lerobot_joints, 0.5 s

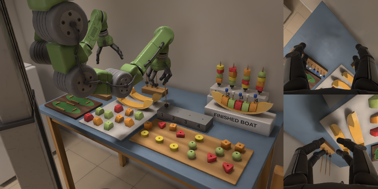R joints -26 3 50 64 147 136 -17, 496 84 130, 2 34 -94, -100 3 -1, 30, tips 18 -23 147, 18 23 146, -18 23 147, -18 -23 146. L joints 45 -28 80 74 118 151 -125, 363 479 175, 15 14 -98, 94 -31 10, 126, tips 18 74 147, 18 -74 147, -18 -74 147, -18 74 147. Torso joints 711. Base. Camera 37 -910 583, 31 85 -43, 92 -38 -8
{"right_j1.pos": -25.5, "right_j2.pos": 3.3, "right_j3.pos": 50.4, "right_j4.pos": 63.8, "right_j5.pos": 147.1, "right_j6.pos": 136.0, "right_j7.pos": -17.2, "right_grip.pos": 24, "right_thumb_x.pos": 18.4, "right_thumb_y.pos": -22.6, "right_thumb_z.pos": 146.6, "right_index_x.pos": 18.4, "right_index_y.pos": 23.5, "right_index_z.pos": 146.4, "right_middle_x.pos": -18.4, "right_middle_y.pos": 22.7, "right_middle_z.pos": 146.5, "right_ring_x.pos": -18.4, "right_ring_y.pos": -22.8, "right_ring_z.pos": 146.4, "left_j1.pos": 45.1, "left_j2.pos": -27.7, "left_j3.pos": 79.7, "left_j4.pos": 73.8, "left_j5.pos": 118.0, "left_j6.pos": 150.6, "left_j7.pos": -125.1, "left_grip.pos": 100, "left_thumb_x.pos": 18.4, "left_thumb_y.pos": 74.0, "left_thumb_z.pos": 146.6, "left_index_x.pos": 18.4, "left_index_y.pos": -74.1, "left_index_z.pos": 146.5, "left_middle_x.pos": -18.4, "left_middle_y.pos": -74.1, "left_middle_z.pos": 146.5, "left_ring_x.pos": -18.4, "left_ring_y.pos": 74.1, "left_ring_z.pos": 146.5, "t1.pos": 710.7, "forward.pos": 0.0, "left.pos": 0.0, "turn_left.pos": 0.0}

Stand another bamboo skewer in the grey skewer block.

{"right_j1.pos": -32.8, "right_j2.pos": 21.2, "right_j3.pos": 36.2, "right_j4.pos": 51.9, "right_j5.pos": 146.2, "right_j6.pos": 124.2, "right_j7.pos": 2.0, "right_grip.pos": 24, "right_thumb_x.pos": 18.4, "right_thumb_y.pos": -22.7, "right_thumb_z.pos": 146.6, "right_index_x.pos": 18.4, "right_index_y.pos": 23.9, "right_index_z.pos": 146.7, "right_middle_x.pos": -18.4, "right_middle_y.pos": 22.3, "right_middle_z.pos": 146.1, "right_ring_x.pos": -18.4, "right_ring_y.pos": -22.9, "right_ring_z.pos": 146.3, "left_j1.pos": 45.2, "left_j2.pos": -28.0, "left_j3.pos": 79.8, "left_j4.pos": 73.9, "left_j5.pos": 118.0, "left_j6.pos": 150.7, "left_j7.pos": -125.2, "left_grip.pos": 100, "left_thumb_x.pos": 18.4, "left_thumb_y.pos": 74.0, "left_thumb_z.pos": 146.6, "left_index_x.pos": 18.4, "left_index_y.pos": -74.1, "left_index_z.pos": 146.5, "left_middle_x.pos": -18.4, "left_middle_y.pos": -74.1, "left_middle_z.pos": 146.5, "left_ring_x.pos": -18.4, "left_ring_y.pos": 74.1, "left_ring_z.pos": 146.5, "t1.pos": 710.7, "forward.pos": 0.1, "left.pos": 0.0, "turn_left.pos": 0.0}
